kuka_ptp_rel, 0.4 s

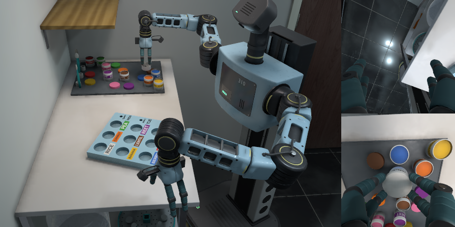R joints 81 126 -75 105 -84 96 94, 208 -609 940, 0 -1 -100, 42 91 -1, 39, tips 19 -29 131, 19 26 130, -19 25 130, -19 -29 130. L joints 88 44 -74 84 -93 104 -50, 532 236 949, 0 0 -100, 0 -100 0, 112, tips 19 66 131, 19 -66 131, -19 -66 131, -19 66 131. Torso joints 610. Base. Camera 835 772 1676, -40 -71 -58, -88 48 2

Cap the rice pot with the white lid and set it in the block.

R: PTP_REL {A1 -0.62, A2 -9.98, A3 2.84, A4 7.67, A5 0.38, A6 0.88, A7 17.67}
R: GRIP(24.7)
L: PTP_REL {A1 0.02, A2 0.04, A3 0.02, A4 0.08, A5 0.02, A6 0.02, A7 0.04}
